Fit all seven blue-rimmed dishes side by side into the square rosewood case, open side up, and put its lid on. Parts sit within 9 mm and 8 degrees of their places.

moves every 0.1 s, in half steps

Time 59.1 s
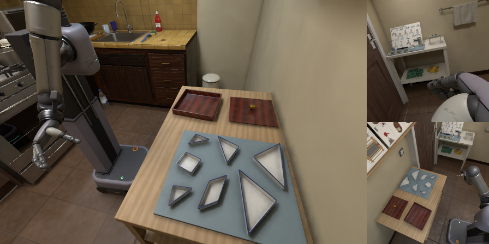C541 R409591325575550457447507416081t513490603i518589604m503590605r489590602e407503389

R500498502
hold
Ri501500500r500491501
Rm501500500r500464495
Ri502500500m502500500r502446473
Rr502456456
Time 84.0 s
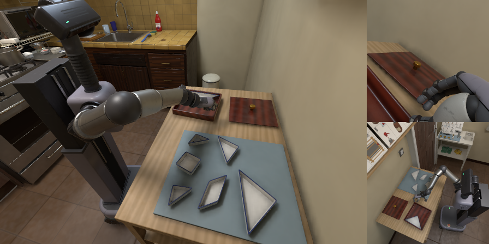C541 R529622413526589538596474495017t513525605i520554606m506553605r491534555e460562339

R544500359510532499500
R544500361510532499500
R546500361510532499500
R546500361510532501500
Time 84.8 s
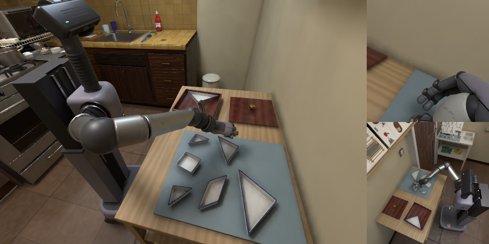C541 R544622369535586537590481460017t513525605i520554606m506553605r491534555e450568319

R548498361511532519500
R550498361511532521500
R548496361511532523500
R548498361514532525500
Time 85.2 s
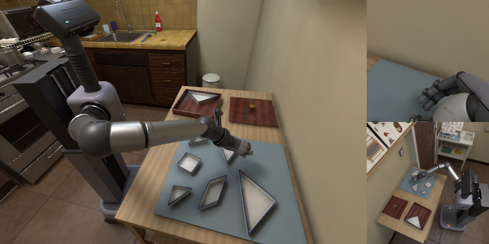C541 R552622347531588536583494444017t513525605i520554606m506553605r491534555e449569318

R548496361513532523500
R546500365515530521500
R543502373513528517500
R538504390513526513500
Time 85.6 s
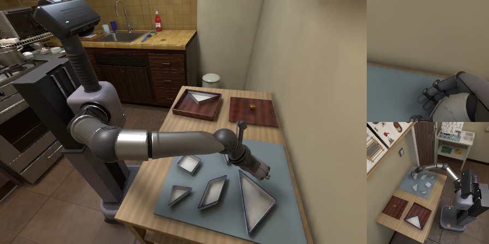C541 R559622326527588539573508432017t513525605i520554606m506553605r491534555e454574319

R529506410508522508500
R520506435506516504500
R512504461
hold
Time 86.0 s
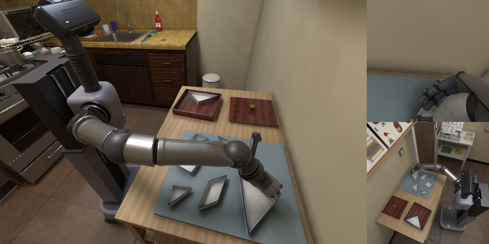C541 R562624316527588540567512427017t513525605i520554606m506553605r491534555e458580321

hold
R498498500500502500500
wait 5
R498496502
hold
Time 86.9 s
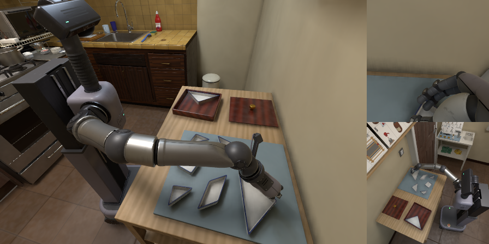C541 R562624315528588540566512426017t513525605i520554606m506553605r491534555e459580322

R498496504
hold
hold
hold
hold
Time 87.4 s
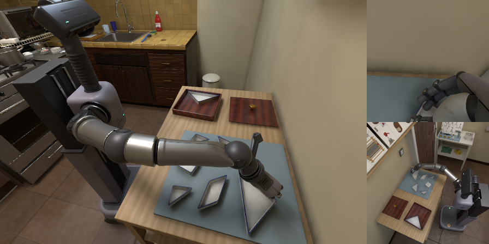C541 R562624315528588540566512426017t513525605i520554606m506553605r491534555e459580322

B499494500
B497481500
R498498498 B495466500
B495459500
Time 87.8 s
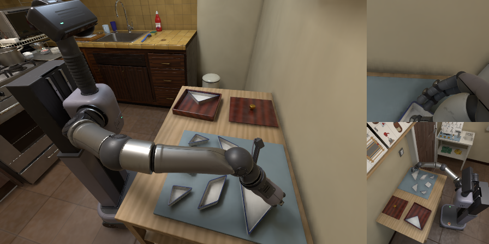C541 R561623307528588539566512426017t513525605i520554606m506553605r491534555e458580315

B496464500
R500498502 B497479500
hold
hold
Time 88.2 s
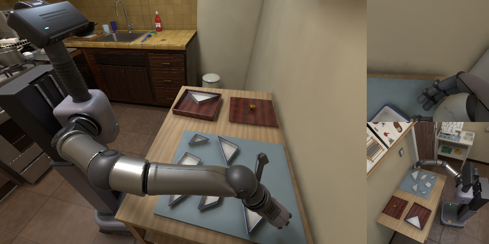C541 R560623299528587540566513426017t513525605i520554606m506553605r491534555e456580305

hold
hold
hold
hold
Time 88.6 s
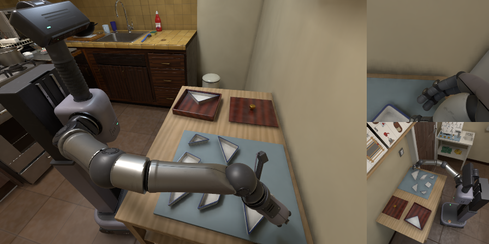C541 R560624299528587540566513426017t513525605i520554606m506553605r491534555e456580306

hold
hold
hold
R500516502
R500536504
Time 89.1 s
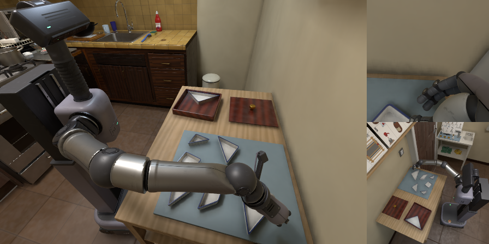C541 R560624299528587540566512426017t513525605i520554606m506553605r491534555e456580306

R500556504
R500564504t500502499i500498499
R500558502500498498500t500502500m500498500
R498546502
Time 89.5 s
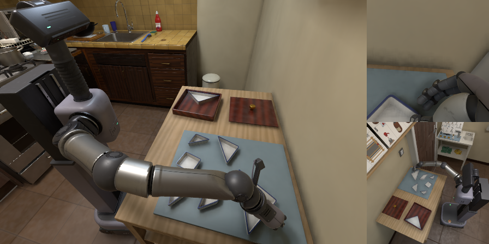C541 R560633299528588540566512426015t513526604i520552605m506553605r491534555e457584305

R498528502m500499500
R498514502500500500500
hold
Rt500505500i500497501m500496500
